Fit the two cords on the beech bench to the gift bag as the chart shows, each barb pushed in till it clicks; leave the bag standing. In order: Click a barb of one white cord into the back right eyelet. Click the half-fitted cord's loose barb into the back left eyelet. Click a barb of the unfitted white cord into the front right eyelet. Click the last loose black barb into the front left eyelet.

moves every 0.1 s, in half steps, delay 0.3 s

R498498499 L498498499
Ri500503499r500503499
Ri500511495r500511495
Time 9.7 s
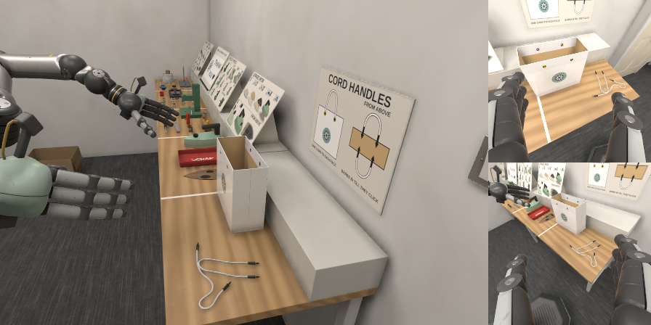C526 R438565359540545580588505453126t500425645i523574647m500574647r477574647e396572240 L439582478584551483480500402126t500576645i523426647m500426647r477426647e304547505

Ri500517491r500517491
Ri500519489r500519489
Ri500516489r500516489
Ri500512491r500512491
Ri500508493r500508493
Ri500505496r500505496
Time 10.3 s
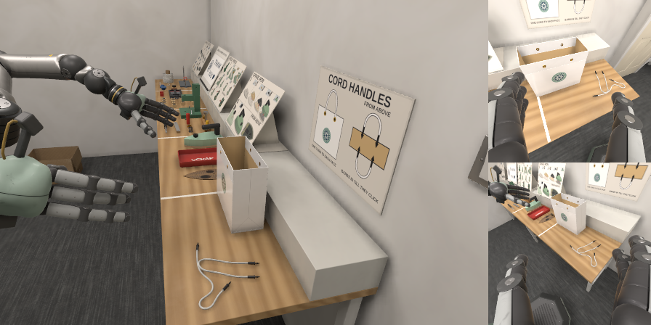C526 R438565359540545580588505453126t500424645i523594636m500574647r477594636e396572240 L439582478584551483480500402126t500576645i523426647m500426647r477426647e304547505

hold
R498498499t500504500m500496500 L498496499t500496500i500504500m500504500r500504500
R498494499t500507500m500493500 L498494499t500492500i500508500m500508500r500508500
Rt500510500m500491500 L498494499t500490500i500510500m500510500r500510500
Rt500511500m500490500 Lt500490500i500510500m500510500r500510500
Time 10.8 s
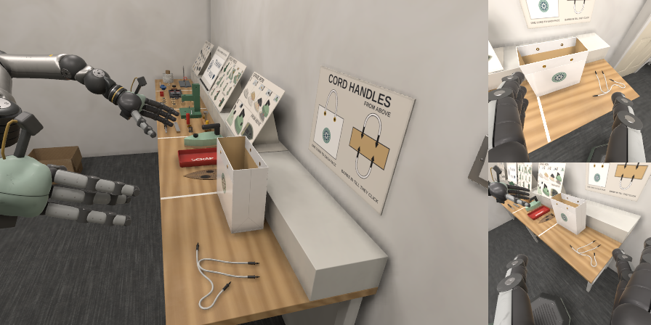C526 R438565359540545580588505453126t500425645i523603629m500573647r477603629e396572240 L439582478584551483480500402126t500576645i523426647m500426647r477426647e304547505

Rt500509500m500490500 Lt500491500i500510500m500510500r500510500
Rt500508499m500489499 Lt500492500i500510500m500510500r500510500
Rt500506499m500489499 Lt500494500i500511500m500511500r500511500
Rt500506500m500489500 Lt500494500i500511500m500511500r500511500
R498498499t500507500m500490498 Lt500493500i500511500m500511500r500511500
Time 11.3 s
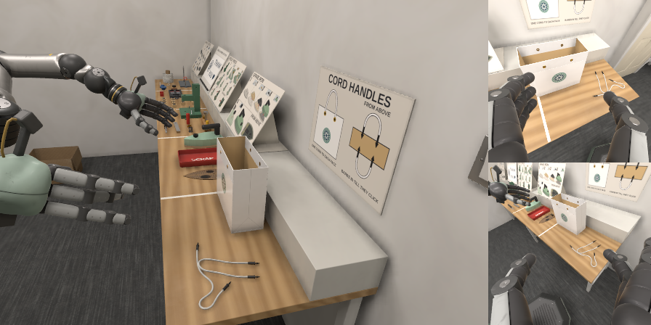C526 R438564359540545580588505453102t500439646i523603629m500558647r477603629e396572240 L439581478584551483480500402102t500562646i523442647m500442647r477442647e304547505

R495498497t500508500m500489494 L496496499t500492499i500511500m500511500r500511500
Rt500509500m500489489 Lt500491499i500511500m500511500r500511500
Rt500509498m500490486 Lt500491500i500505500m500505500r500505500
Rt500509495m500490490 Lt500490500i500504500m500504500r500504500
Rt500509492m500490495 Lt500490500
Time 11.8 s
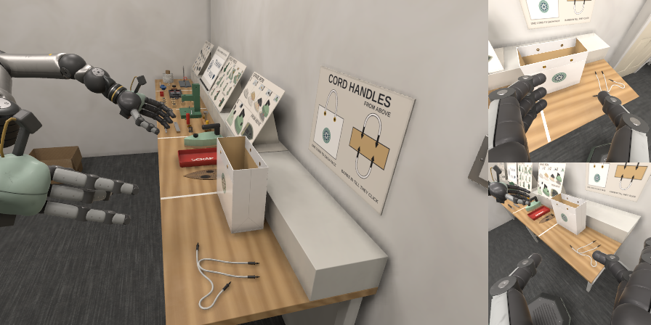C526 R438564358540545580588505453075t500448645i523603629m500540642r477603629e396572240 L439581478584551483480500402076t500552645i523458647m500458647r477458647e303547505

Rt500509490m500490499 Lt500501500
Rt500509488m500489500 Lt500491499i500507499m500507499r500507499
Rt500509491m500495500 Lt500498500i500501500m500501500r500501500
Rt500508495m500495500 Lt500495500i500499500m500499500r500499500
R498494499t500507498 L498494499
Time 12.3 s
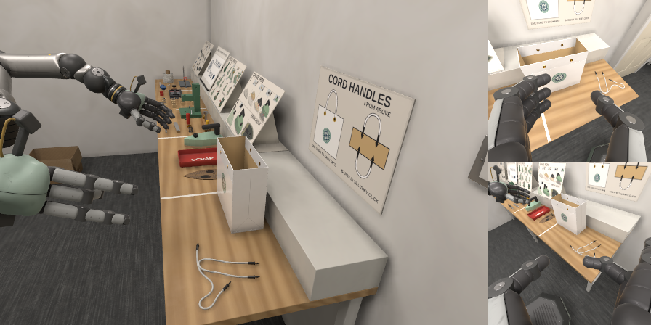C526 R438564358540545580588505453044t500463636i523603629m500524631r477603629e396572240 L439581478584551483480500402062t500543645i523464647m500464647r477464647e303547505

R498482499t500506500e502486501 L498484499e502486501
R498466499t500507501e500468500 L498468499e502468501
R498456499e500456500 L498454499e502456501
R498454499t500505500e500454500 L498450499e502454501
R498456499t500500499m500499499e500456500 L498456499e502454501
